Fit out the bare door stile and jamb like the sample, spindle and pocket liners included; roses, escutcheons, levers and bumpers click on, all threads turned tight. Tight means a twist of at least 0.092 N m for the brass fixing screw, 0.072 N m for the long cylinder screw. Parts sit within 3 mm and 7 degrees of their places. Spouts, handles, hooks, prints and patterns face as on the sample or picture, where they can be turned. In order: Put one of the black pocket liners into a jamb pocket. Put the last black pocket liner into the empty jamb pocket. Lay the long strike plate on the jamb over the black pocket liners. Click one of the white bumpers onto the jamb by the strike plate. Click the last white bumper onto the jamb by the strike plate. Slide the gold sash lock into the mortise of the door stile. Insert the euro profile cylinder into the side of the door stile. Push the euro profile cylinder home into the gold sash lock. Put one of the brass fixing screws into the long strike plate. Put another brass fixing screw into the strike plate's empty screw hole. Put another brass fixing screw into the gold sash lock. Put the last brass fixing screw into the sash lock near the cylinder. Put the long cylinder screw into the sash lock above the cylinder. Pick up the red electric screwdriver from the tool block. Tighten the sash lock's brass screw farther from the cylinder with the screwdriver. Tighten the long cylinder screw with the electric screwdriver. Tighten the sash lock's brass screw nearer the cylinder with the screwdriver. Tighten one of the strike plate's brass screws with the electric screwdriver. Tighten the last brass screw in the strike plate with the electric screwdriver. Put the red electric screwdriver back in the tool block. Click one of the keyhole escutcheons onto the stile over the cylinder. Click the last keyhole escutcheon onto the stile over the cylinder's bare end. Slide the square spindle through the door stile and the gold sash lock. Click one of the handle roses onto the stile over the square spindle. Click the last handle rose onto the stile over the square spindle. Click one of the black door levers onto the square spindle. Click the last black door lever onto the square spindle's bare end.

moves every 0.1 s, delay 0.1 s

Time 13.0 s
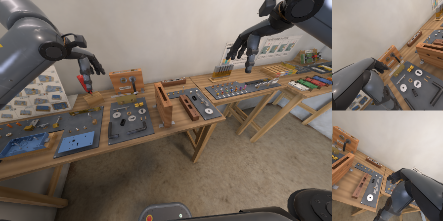C545 R570541355501600500493501600096t517487622i529606624m506607625r482607621e623537270 L431556352500600499507499400096t517513622i529394623m506393625r482393621e382555269

hold
R500497500 L500497500
R500490500e500491501 L500490500e500491500
R500481500e500481499 L500482500e500481500
R500476499e499479501 L500476499e501478500
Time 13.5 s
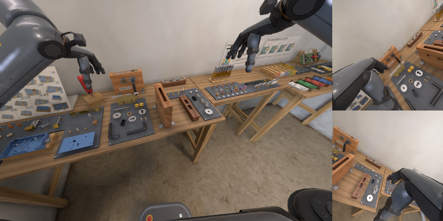C545 R570540355501600499493501600096t517487622i529606624m506607625r482607621e623538270 L431556352500600499507499400096t517513622i529394623m506393625r482393621e382556269

R500477499e499482503 L500477499e501480502
R500479500e500481501 L500479500e500481501
R500486501e501480497 L500486501e499483498
Re502488496 Le498490497
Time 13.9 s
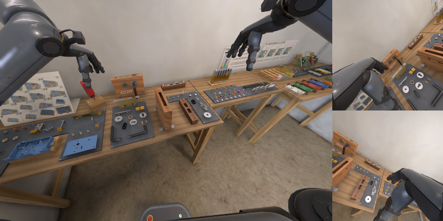C545 R570539355501600500493500600096t517487622i529606623m506607625r482607621e623537271 L431555353500600499507499400096t517513622i529394623m506393625r482393621e382555270

hold
hold
hold
L500499500
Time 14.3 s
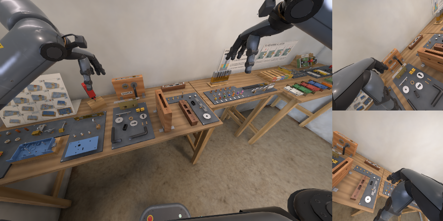C545 R570541355501600500493500600096t517487622i529606623m506607625r482607621e623537270 L431556353500600499507499400096t517513622i529394623m506393625r482393621e382555269

B500500499
B500500493
B500500483
B500500470
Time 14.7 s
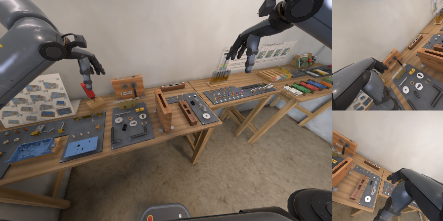C545 R570541355501600499493501600096t517487622i529606623m506607625r482607621e623537271 L431556352500600499507499400096t517513622i529394623m506393625r482393621e382555269

R502500499 L502500500 B500500459
R503500499 L503500500 B500500450
R503500499 L503499500 B500500442
B500500435
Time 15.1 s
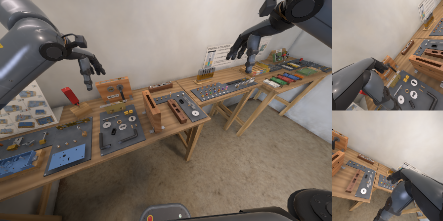C545 R570541355501600499493501600096t517487622i529606623m506607625r482607621e622536272 L431556352500600499507499400096t517513622i529394623m506393625r482393621e381555267

B500500429
L500500500 B500500424
R501500499 L501500500 B500500420
B500500418
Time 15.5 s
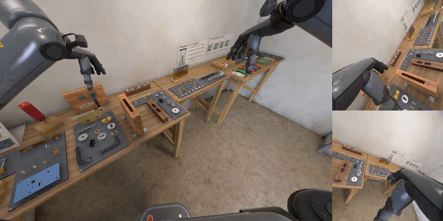C545 R570541355501600499493501600096t517487622i529606623m506607625r482607621e623536269 L431556353500600499507499400096t517513622i529394623m506393625r482393621e382555270

B500500418
B500500420
B500500423
B500500428
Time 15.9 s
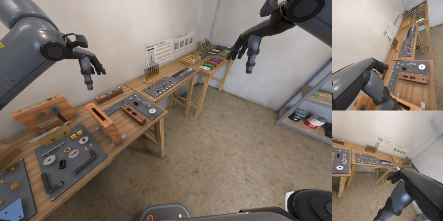C545 R570541355501600499493501600096t517487622i529606623m506607625r482607621e622536272 L431556353500600499507499400096t517513622i529394623m506393625r482393621e380555266

B500500433
B500500440
R499499500 B500500449
B500500459
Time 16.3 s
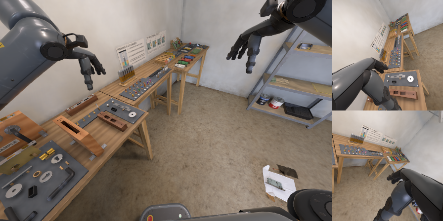C545 R570541355500600499493501600096t517487622i529606623m506607625r482607621e622536271 L431556353500600499507499400096t517513622i529394623m506393625r482393621e381555267

R498500500 L498500499 B500500469
R498500500 B500500479
B500500490
R498499501 L498500500 B505500498
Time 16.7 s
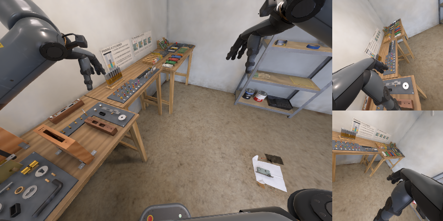C545 R570541355500600500493500600096t517487622i529606623m506607625r482607621e623536270 L431556353500600499507499400096t517513622i529394623m506393625r482393621e381555269

B516500501
R499501502 B531500501
B544500500
B553500500
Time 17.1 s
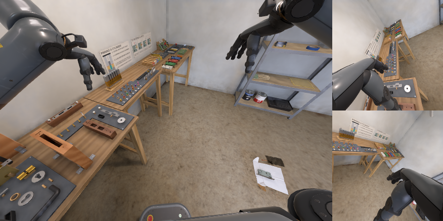C544 R570540355501600500493500600096t517487622i529606623m506607625r482607621e623537270 L431556353500600500507500400096t517513622i529394623m506393625r482393621e382555269

B558500500
B560500501
B556500501
B549500500
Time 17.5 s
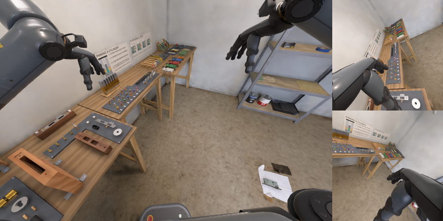C545 R570541355501600499493501600096t517487622i529606623m506607625r482607621e623537266 L431556352500600499507499400096t517513622i529394623m506393625r482393621e382555266

L500499497 B538500500
B525500500
B511500501
B502500504
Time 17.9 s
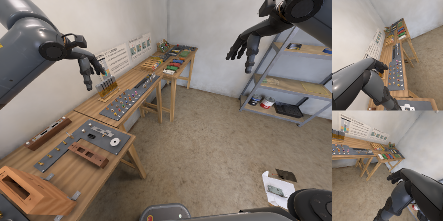C545 R570541355501600499493501600096t517487622i529606623m506607625r482607621e623536268 L431557352500600498507498400096t517513622i529394623m506393625r482393621e382555267

B499500511
B499500521
R498501502 B500500531
L498502503 B500500538
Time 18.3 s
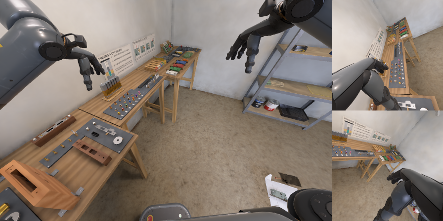C545 R570540355500600500493500600096t517487622i529606623m506607625r482607621e623537269 L431556353500600499507499400096t517513622i529394623m506393625r482393621e382555272

R498500502 B500500545
L498499498 B500500552
R499498498 B500500559
B500500564
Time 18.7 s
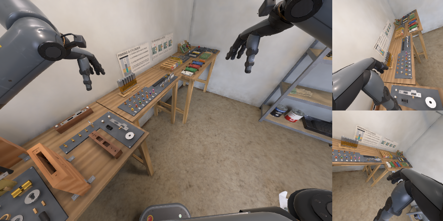C545 R570541355501600499493501600096t517487622i529606623m506607625r482607621e624537268 L430556352500600499507499400096t517513622i529394623m506393625r482393621e383555272

B500500569
L499501501 B500500574
B500500578
B500500582
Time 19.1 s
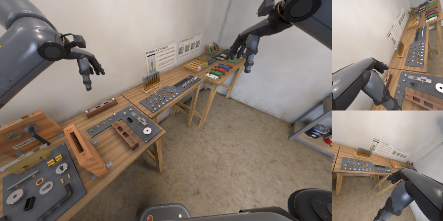C545 R570541355501600499493501600096t517487622i529606623m506607625r482607621e624537267 L430556352500600499507499400096t517513622i529394623m506393625r482393621e383555272

B500500584
B500500585
R499500500 B500500585
B500500585
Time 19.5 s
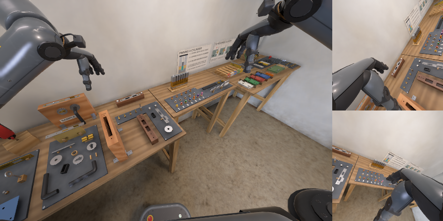C545 R570541355501600499493501600096t517487622i529606623m506607625r482607621e624537267 L430556352500600499507499400096t517513622i529394623m506393625r482393621e383555272

B500500583
B500500581
B500500577
B500500574
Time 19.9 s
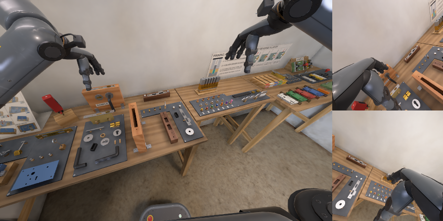C545 R569541355501600499493501600096t517487622i529606623m506607625r482607621e623537271 L430556352500600499507499400096t517513622i529394623m506393625r482393621e381555269

R501500499 B500500569
B500500563
B500500557
B500500550
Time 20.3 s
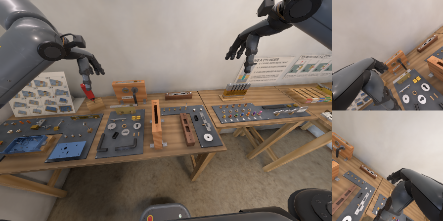C545 R569541355501600499493501600096t517487622i529606623m506607625r482607621e624537268 L430556352500600499507499400096t517513622i529394623m506393625r482393621e383555271

B500500543
R502500500 L501500500 B500500535
L502500500 B500500527
R502500499 B500500519
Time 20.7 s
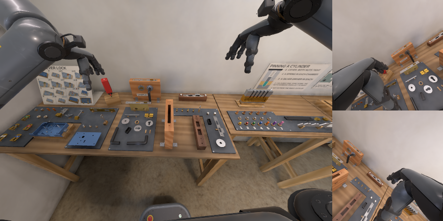C545 R570541355501600499493501600096t517487622i529606623m506607625r482607621e624537269 L430556352500600499507499400096t517513622i529394623m506393625r482393621e382555270

B500500510
L502499500
hold
hold
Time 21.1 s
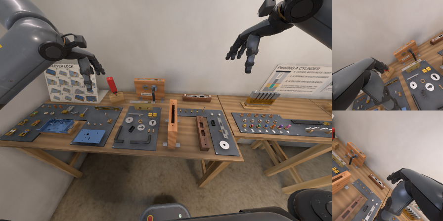C545 R570541355501600499493501600096t517487622i529606623m506607625r482607621e623537270 L431556352500600499507499400096t517513622i529394623m506393625r482393621e382555269

hold
L499500500
hold
hold
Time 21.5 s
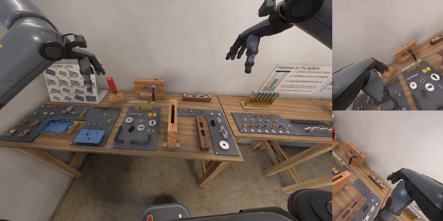C545 R570541355501600499493501600096t517487622i529606623m506607625r482607621e623537270 L431556352500600499507499400096t517513622i529394623m506393625r482393621e382555269

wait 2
Rr501494501
Rr503467498
Rr505439475
Rr504444454
Rr502468451
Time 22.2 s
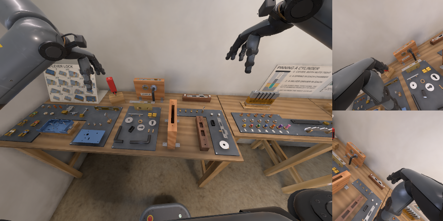C545 R570541355501600500493501600096t517487622i529606623m506607625r484586622e623537270 L431556352500600499507499400096t517513622i529394623m506393625r482393621e382555269

Rr500491472
hold
Rr500500494
R500503500500499500500t500505501i500496501m500495500
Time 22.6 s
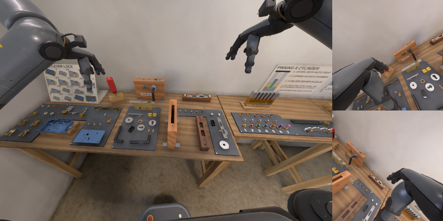C545 R570541355501600500493501600096t517487622i529606623m506607625r487540572e623537270 L431556352500600499507499400096t517513622i529394623m506393625r482393621e382555269

R501509501500496500500t500510502i499490501m500489500
R503517503500492500500t500513502i499489501m500488500r500500499
R505526504500488500500t500512501i499488500m500488500
R506534505500485500500i499489500m500488500
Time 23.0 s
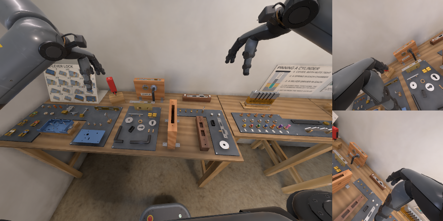C545 R570544356501600500487501599086t517495623i528597625m506598625r487540566e624537268 L431556352500600499507499400096t517513622i529394623m506393625r482393621e382555269

R506538506500483500500i499489500m500488500
R506541507500482501500i499488500m500488500
R507543507500481501500t500502498i499488500m500488500
R507543507501481500500t500508499i499488500m500488500e503514497
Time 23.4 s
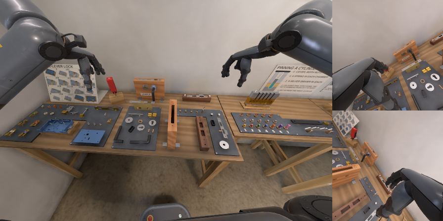C545 R573560358501600499463501593063t517504624i527583625m506583625r487540566e626539262 L431556352500600499507499400096t517513622i529394623m506393625r482393621e382555269

R506542507501481500500t500510500i499488500m500488500e502518502
R506542507500481500500t500511500i499494500m500489500e500523509
R506542507500481500500t500511500i499494500m500495500
R506542508500481500500t500511500i500496500m500497500
